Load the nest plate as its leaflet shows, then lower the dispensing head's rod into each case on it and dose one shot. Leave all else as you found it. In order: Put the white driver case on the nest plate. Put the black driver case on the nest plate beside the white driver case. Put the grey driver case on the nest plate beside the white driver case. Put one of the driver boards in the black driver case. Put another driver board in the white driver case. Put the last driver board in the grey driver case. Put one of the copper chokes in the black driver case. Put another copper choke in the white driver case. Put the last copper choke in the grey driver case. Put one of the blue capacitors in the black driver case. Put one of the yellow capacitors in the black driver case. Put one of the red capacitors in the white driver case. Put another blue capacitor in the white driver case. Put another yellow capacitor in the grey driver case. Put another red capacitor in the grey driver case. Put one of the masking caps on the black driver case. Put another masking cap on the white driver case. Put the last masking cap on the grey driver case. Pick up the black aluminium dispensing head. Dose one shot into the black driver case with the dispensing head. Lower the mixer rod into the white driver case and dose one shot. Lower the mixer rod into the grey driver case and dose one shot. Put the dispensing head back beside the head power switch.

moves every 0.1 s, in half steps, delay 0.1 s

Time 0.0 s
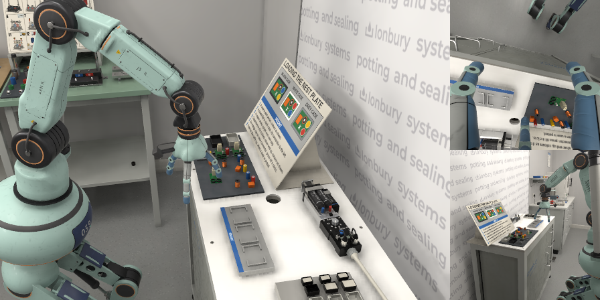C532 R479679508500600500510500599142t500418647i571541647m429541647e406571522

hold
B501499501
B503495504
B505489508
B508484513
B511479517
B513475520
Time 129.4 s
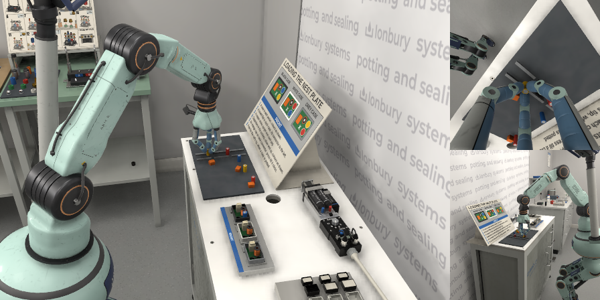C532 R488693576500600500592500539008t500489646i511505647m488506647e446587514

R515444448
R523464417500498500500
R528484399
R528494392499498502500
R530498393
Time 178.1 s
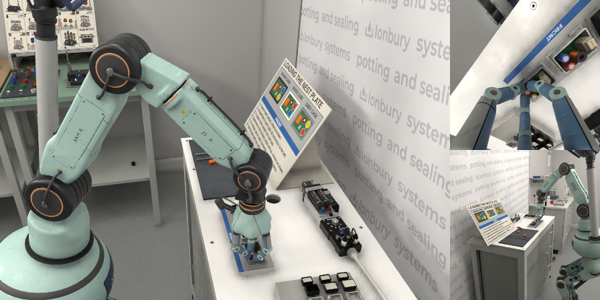C532 R518694454501600503590497543008t500491646i511506647m487507647e451578468

Rt500489500i507505499m492505499
Rm493504500
Ri503503499m498501500
Ri501501500m501499500
R500492500
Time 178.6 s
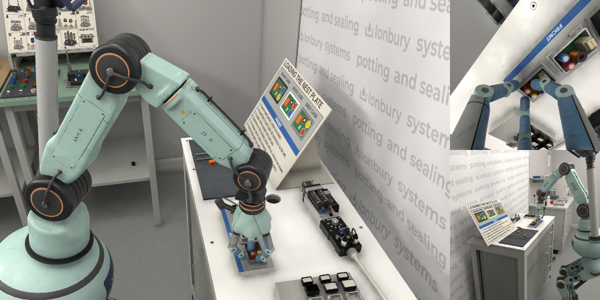C532 R518694454501600503590497543026t500480646i518510646m480512646e451578468

R500476500
R501462513
R503458533
R504466553500492500500
R506480564500480500500
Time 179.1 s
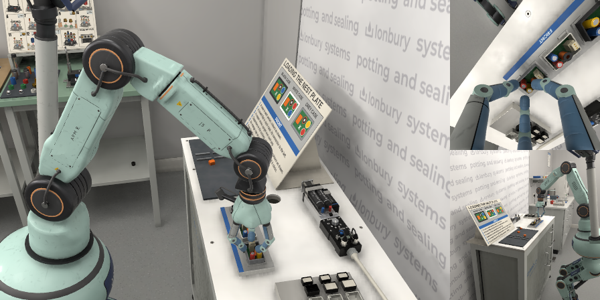C532 R518687457501600503590497543025t500480646i518510646m481510646e447576469

R507492576500472500500
R506498590499468502500
R506500600497468501500
R509500604498468499500
R510500605500470500500
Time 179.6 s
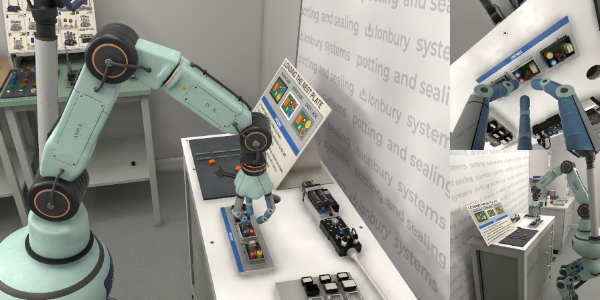C532 R519685479500600502577499564025t500480646i518510646m481510646e446575476

R509500604502470501500
R508500605500470500500
R508502605500470500500
R508502601500468500500
R507502588500468500500
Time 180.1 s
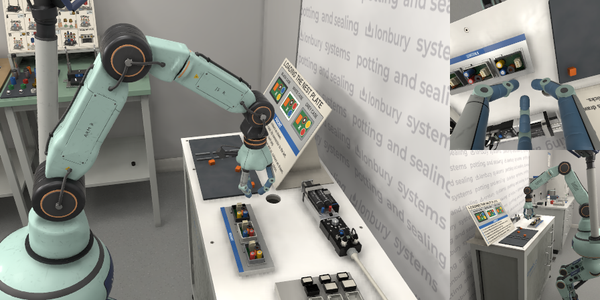C532 R522685508500600500556500583025t500480646i518510646m481510646e450579484

R506502571500470500500
R503504550500472500500
R504510545503480499500
R505514554503492499500
R504522553
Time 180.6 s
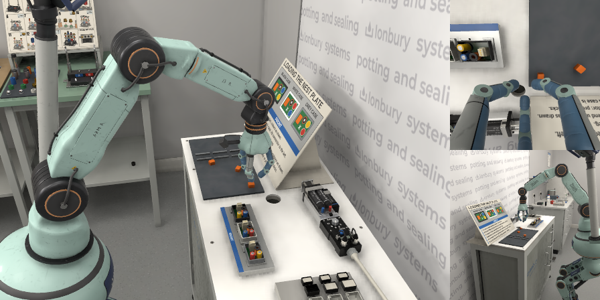C532 R523686526500600500533500594025t500480646i518510646m481510646e454583492

R503526535
R501522517
R499510504
hold
R500500500
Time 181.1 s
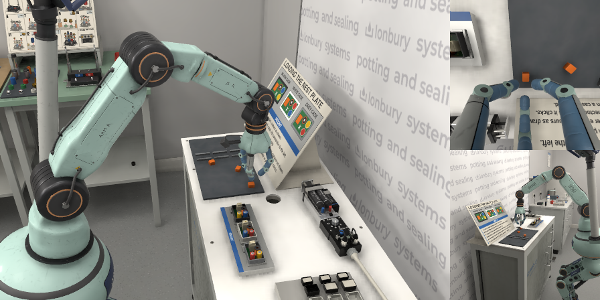C532 R524691534500600500532500595025t500480646i518510646m481510646e458587496

hold
hold
R497512501t500495500i503502500m497502500
R496524499
R497532501i503502500
R500536500
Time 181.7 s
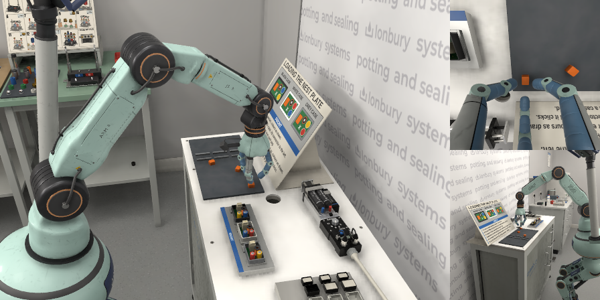C532 R523694534500600500532500595032t500476646i520512646m479512646e458587497

R500530500
R500522500
R500512500
hold
hold
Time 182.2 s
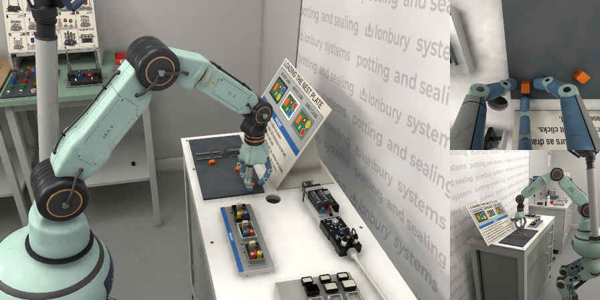C532 R523700534500600500532500595033t500475646i522512647m479512646e461590498

hold
Rt500504500i496498500m504498500
hold
Rt500504500i496497500
Rt500504500i496497500m504498500
Rt500504500i496497500m504498500
Rt500504500i495498500m504498500
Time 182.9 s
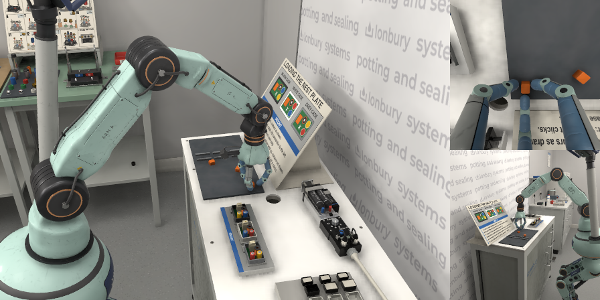C532 R523700534500600500532500595024t500480646i517510647m483510646e461590498

Rt500504500i495498500m504498500
Rt500504500i495497500m504498500
Rt500499500i500500499m504498500
Rt500501500i498498499m501500500
R500492500t500504498i494496497m504498498
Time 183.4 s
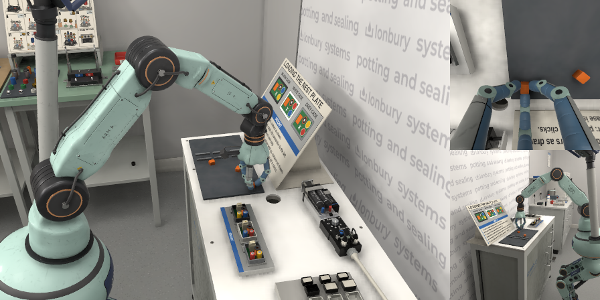C532 R523700534500600500532500595015t500483647i513508648m487507647e461590498

R500474500t500508497i489493495m507496496
R499456494i491494495
R495442485
R487444461
R477462430
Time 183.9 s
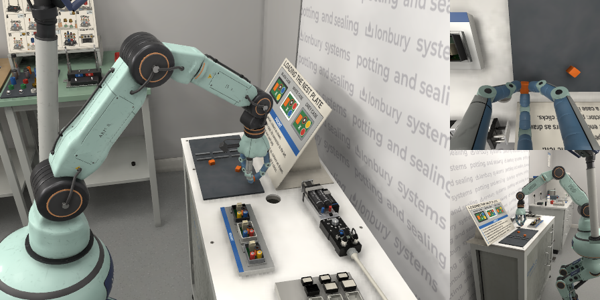C532 R523692533500600500532500595013t500484646i512508647m488507646e457586496

R470480411i493494496
R469492405
R471498412t500508497i491493495m508496496
R473500420t500508496m508495495
R481504442t500509496i490491494m509495495
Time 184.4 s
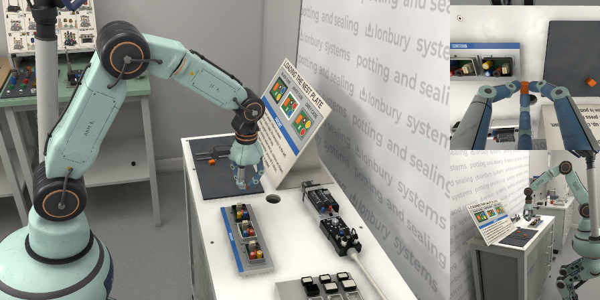C532 R515686511500600501532499595012t500484647i512508647m489506646e447577485

R489512466t500508496i491492495m507496496
R495516485t500507497i492493496m505497497
Rt500506497i493493496
hold
hold
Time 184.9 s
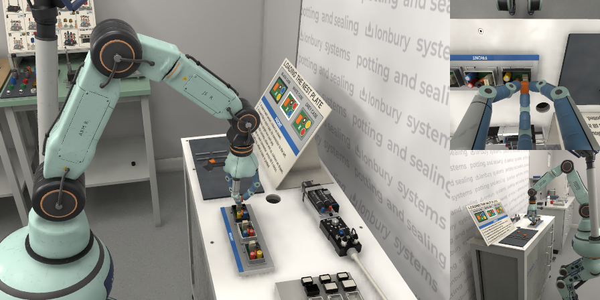C532 R513688502500600500532500595012t500484646i512508647m489506646e445575482

hold
hold
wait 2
R499500502501500496500
R497502501502498489500t500507497m504497498
R496502499504498483500
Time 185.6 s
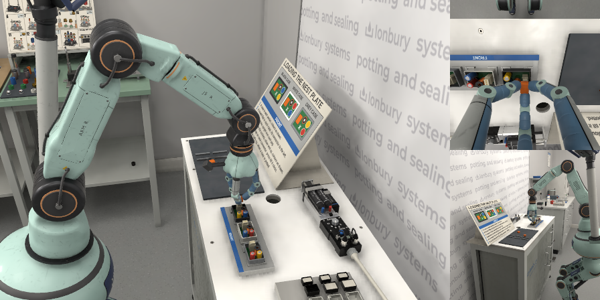C532 R513689502501600500532499595012t500484646i512507647m489506645e444575482

R494502498503498481500
R493504500503498481500
R494504501502496482500
R496502499502496482500
R494502498505496482500
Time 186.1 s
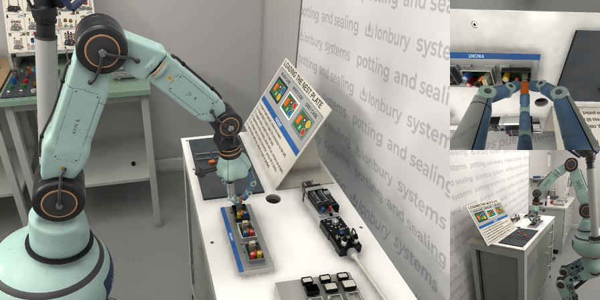C532 R512689502517598503529492595012t500484646i512507647m489506646e437572480

R494504498504498486500
R498506499
R500506500
R500506500
R502506501
